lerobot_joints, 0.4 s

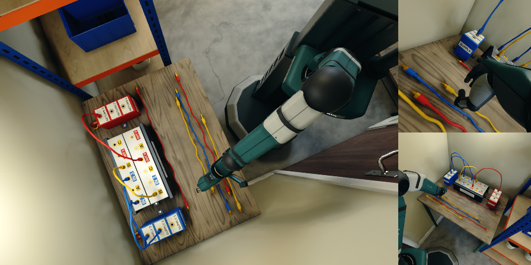R joints 23 37 112 -6 16, 590 -202 51, 8 14 -99, 81 -59 -2, 12, tips 18 28 107, 18 66 108, 6 43 74. Torso joints 657. Base. Camera 522 -269 1032, -11 -6 -99, -42 91 -1
{"j1.pos": 23.2, "j2.pos": 36.7, "j3.pos": 112.1, "j4.pos": -6.0, "j5.pos": 15.9, "grip.pos": 12, "thumb_x.pos": 17.8, "thumb_y.pos": 28.1, "thumb_z.pos": 106.8, "index_x.pos": 17.6, "index_y.pos": 66.0, "index_z.pos": 107.8, "middle_x.pos": 6.0, "middle_y.pos": 43.3, "middle_z.pos": 74.2, "t1.pos": 657.0, "forward.pos": 0.0, "left.pos": 0.0, "turn_left.pos": 0.0}

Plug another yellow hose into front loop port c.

{"j1.pos": 23.2, "j2.pos": 37.5, "j3.pos": 111.9, "j4.pos": -6.6, "j5.pos": 15.9, "grip.pos": 12, "thumb_x.pos": 17.7, "thumb_y.pos": 28.3, "thumb_z.pos": 106.8, "index_x.pos": 17.7, "index_y.pos": 66.0, "index_z.pos": 107.8, "middle_x.pos": 5.7, "middle_y.pos": 43.6, "middle_z.pos": 74.6, "t1.pos": 656.9, "forward.pos": 0.0, "left.pos": 0.0, "turn_left.pos": 0.0}
